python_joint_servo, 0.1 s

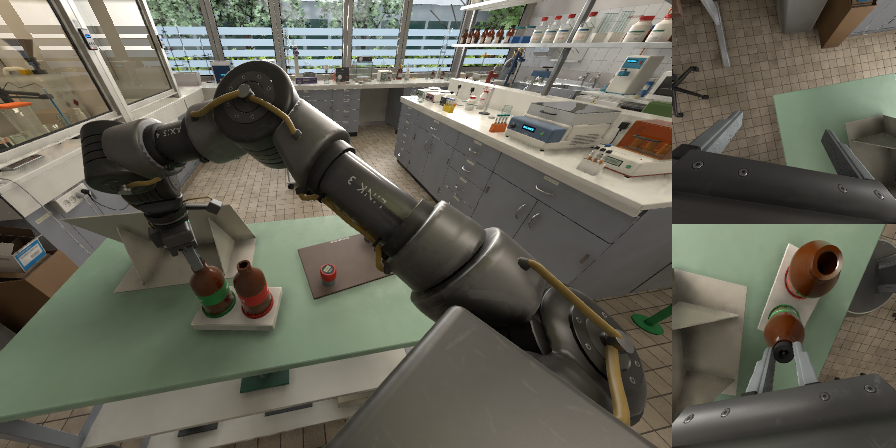R joints 116 -8 -126 63 -66 40 -105, 608 -27 217, 0 0 -100, -100 6 0, 26. L joints 131 29 -137 68 -72 20 -20, 668 444 349, 31 23 -92, 60 -80 0, 110. Torso joints 708. Head -39 38. Camera 117 -55 616, 60 -50 -62, -64 -77 0
right.servo_j([2.022, -0.132, -2.192, 1.106, -1.145, 0.695, -1.830])
right.gripper.move(0.026)
left.servo_j([2.290, 0.501, -2.399, 1.193, -1.249, 0.356, -0.356])
left.gripper.move(0.110)
torso.move(0.708)
head.move(-0.689, 0.672)

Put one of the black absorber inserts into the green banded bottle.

right.servo_j([2.023, -0.134, -2.193, 1.104, -1.145, 0.698, -1.831])
right.gripper.move(0.046)
